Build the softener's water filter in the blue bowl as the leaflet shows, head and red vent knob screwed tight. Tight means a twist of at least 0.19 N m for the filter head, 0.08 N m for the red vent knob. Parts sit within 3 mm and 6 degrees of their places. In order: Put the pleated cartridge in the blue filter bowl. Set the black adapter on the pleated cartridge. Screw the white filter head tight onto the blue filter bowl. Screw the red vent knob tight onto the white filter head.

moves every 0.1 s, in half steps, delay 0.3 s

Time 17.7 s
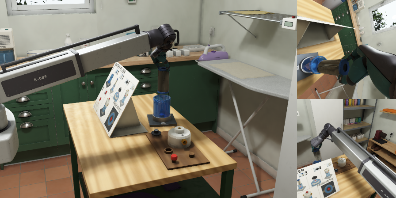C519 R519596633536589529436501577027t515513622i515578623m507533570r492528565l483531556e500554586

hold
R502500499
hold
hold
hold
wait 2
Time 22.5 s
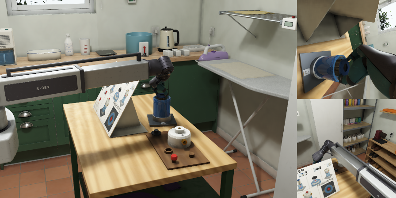C519 R518631635536589529435501576027t514513622i515578623m507533570r492528565l483531556e499585589

Rr499500500
Rt500499500r500500499
Rt500499500i500501500r500500499
Rt500498500i500502500
hold
R501494497i500499500
R503474497t501500500i500501500m500501507r500500503l500500502
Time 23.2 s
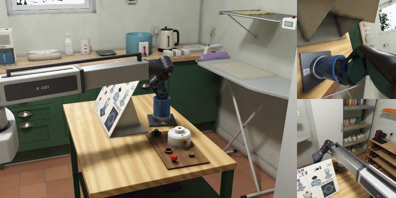C519 R518631635535589530434501575031t514510622i515581623m507533570r492528565l483531556e499585589

R510450494500504500500i500502500m500501511r500502507l500499506
R526432474501514502500i500503500m500500508r500502507l499500508
R541432448501522502500t501504500i501500500m499503510r499503510l499502512
R547466416500532500500t500507500i500496500
R543510394500540500500t500510500i500492500
R521548388501548502500t500510500i500490500
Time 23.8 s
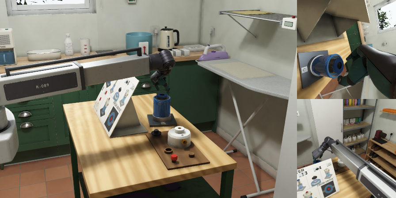C519 R521622633536589528437501578034t514509622i515583623m507533579r492529571l483531562e500577587

R495568394501550502500t500501499i500497500r500500499
R463580411498548501500t501494500i500499500r500500499
R442584422498546501500t501496500i500498500
R431580438500538500500t500502500
R431576448500530500500t500506500
